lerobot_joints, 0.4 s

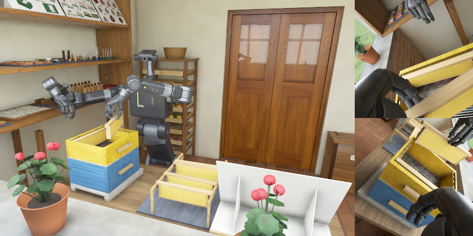R joints 75 51 -41 74 104 -105 -57, 478 -330 360, 0 0 -100, 9 100 0, 27, tips 15 25 124, 24 68 126, 6 68 126, -10 40 66, -21 39 60. L joints 104 27 -84 74 115 -69 -25, 532 37 409, 1 -4 -100, -30 95 -4, 16, tips 15 -31 124, 23 -62 125, 7 -62 125, -10 -43 56, -22 -42 51. Torso joints 382. Base. Camera 1663 797 785, -91 -32 -27, -34 94 1
{"right_j1.pos": 74.9, "right_j2.pos": 51.5, "right_j3.pos": -40.8, "right_j4.pos": 74.4, "right_j5.pos": 104.4, "right_j6.pos": -105.4, "right_j7.pos": -57.1, "right_grip.pos": 28, "right_thumb_x.pos": 15.0, "right_thumb_y.pos": 25.5, "right_thumb_z.pos": 124.5, "right_index_x.pos": 24.2, "right_index_y.pos": 67.7, "right_index_z.pos": 125.8, "right_middle_x.pos": 6.0, "right_middle_y.pos": 67.8, "right_middle_z.pos": 125.6, "right_ring_x.pos": -10.0, "right_ring_y.pos": 40.0, "right_ring_z.pos": 66.0, "right_little_x.pos": -21.0, "right_little_y.pos": 38.8, "right_little_z.pos": 59.8, "left_j1.pos": 103.9, "left_j2.pos": 27.2, "left_j3.pos": -83.8, "left_j4.pos": 73.7, "left_j5.pos": 115.0, "left_j6.pos": -69.1, "left_j7.pos": -25.2, "left_grip.pos": 17, "left_thumb_x.pos": 14.9, "left_thumb_y.pos": -30.9, "left_thumb_z.pos": 124.1, "left_index_x.pos": 23.1, "left_index_y.pos": -61.9, "left_index_z.pos": 125.3, "left_middle_x.pos": 6.8, "left_middle_y.pos": -62.2, "left_middle_z.pos": 124.9, "left_ring_x.pos": -10.1, "left_ring_y.pos": -43.1, "left_ring_z.pos": 55.8, "left_little_x.pos": -22.0, "left_little_y.pos": -41.9, "left_little_z.pos": 50.7, "t1.pos": 382.1, "forward.pos": 0.0, "left.pos": 0.0, "turn_left.pos": 0.0}

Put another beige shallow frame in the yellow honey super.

{"right_j1.pos": 74.9, "right_j2.pos": 51.5, "right_j3.pos": -40.7, "right_j4.pos": 74.6, "right_j5.pos": 104.4, "right_j6.pos": -105.4, "right_j7.pos": -57.0, "right_grip.pos": 28, "right_thumb_x.pos": 14.9, "right_thumb_y.pos": 25.3, "right_thumb_z.pos": 124.5, "right_index_x.pos": 24.3, "right_index_y.pos": 67.7, "right_index_z.pos": 125.8, "right_middle_x.pos": 6.0, "right_middle_y.pos": 67.8, "right_middle_z.pos": 125.5, "right_ring_x.pos": -10.1, "right_ring_y.pos": 40.1, "right_ring_z.pos": 65.5, "right_little_x.pos": -20.6, "right_little_y.pos": 38.7, "right_little_z.pos": 59.8, "left_j1.pos": 101.5, "left_j2.pos": 7.7, "left_j3.pos": -79.8, "left_j4.pos": 53.0, "left_j5.pos": 118.3, "left_j6.pos": -76.3, "left_j7.pos": -42.3, "left_grip.pos": 1, "left_thumb_x.pos": 17.9, "left_thumb_y.pos": -58.2, "left_thumb_z.pos": 113.5, "left_index_x.pos": 21.3, "left_index_y.pos": -48.3, "left_index_z.pos": 120.1, "left_middle_x.pos": 5.1, "left_middle_y.pos": -49.4, "left_middle_z.pos": 119.0, "left_ring_x.pos": -10.2, "left_ring_y.pos": -43.3, "left_ring_z.pos": 55.6, "left_little_x.pos": -21.6, "left_little_y.pos": -41.9, "left_little_z.pos": 50.6, "t1.pos": 382.4, "forward.pos": -0.1, "left.pos": 0.0, "turn_left.pos": 0.0}
